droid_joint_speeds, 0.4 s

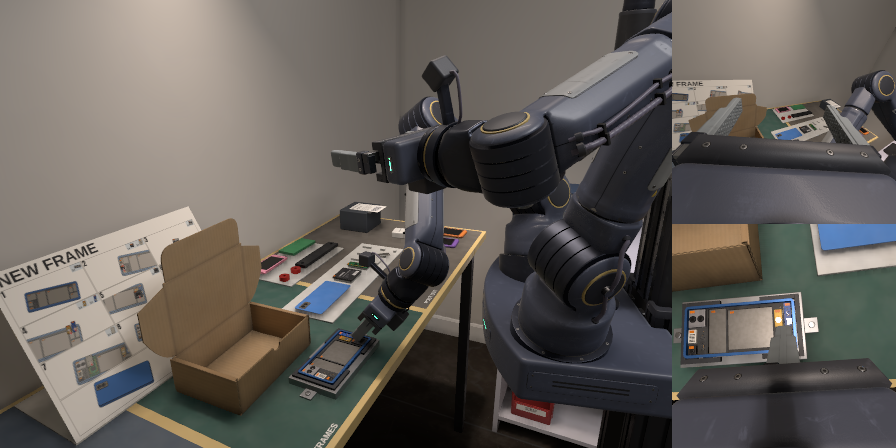R joints -37 69 22 96 91 -65 131, 425 128 37, 58 -16 -80, -25 -97 1, 0. L joints 28 -15 -20 111 67 88 75, 349 316 448, 69 -72 -7, -71 -70 10, 110. Torso joints 553. Camera 243 918 549, 26 -91 -32, -97 -26 -4

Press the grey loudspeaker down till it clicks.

[0.06, -0.18, 0.03, 0.12, 0.04, 0.00, -0.05, 0.68, 0.00, 0.00, 0.00, 0.01, 0.00, 0.00, 0.00, 0.00, 0.001]
